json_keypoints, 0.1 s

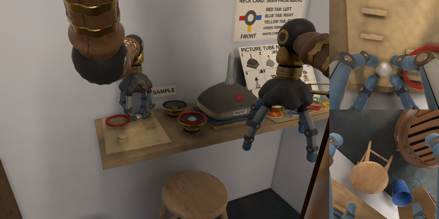R 313 -264 838, 0 0 -100, 0 100 0, 195, tips 0 -110 179, 109 0 179, 0 109 179, -109 0 179. L 755 29 788, 0 1 -100, -72 69 1, 44, tips 0 30 179, 30 0 179, 0 -33 178, -31 0 179. Camera -91 261 1180, 85 -36 -39, -40 -92 -2
{"right": {"points": [313.3, -263.6, 958.1, 313.0, -371.3, 838.0, 313.1, -155.9, 838.1], "thumb": [0.0, -109.6, 178.9], "index": [109.4, 0.0, 179.0], "middle": [0.0, 109.4, 179.0], "ring": [-109.4, 0.0, 179.0]}, "left": {"points": [755.7, 28.6, 908.3, 732.2, 51.3, 788.6, 778.2, 7.4, 788.1], "thumb": [0.0, 30.4, 178.6], "index": [30.3, 0.0, 178.6], "middle": [0.2, -32.8, 178.3], "ring": [-30.5, 0.2, 178.6]}}

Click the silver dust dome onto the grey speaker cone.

{"right": {"points": [313.1, -263.6, 958.0, 312.9, -371.3, 838.1, 313.0, -155.9, 838.0]}, "left": {"points": [755.1, 28.5, 906.2, 734.6, 48.4, 786.3, 775.2, 9.7, 786.1], "thumb": [0.0, 26.9, 178.8], "index": [26.8, 0.0, 178.7], "middle": [0.2, -28.8, 178.3], "ring": [-26.5, 0.2, 178.6]}}
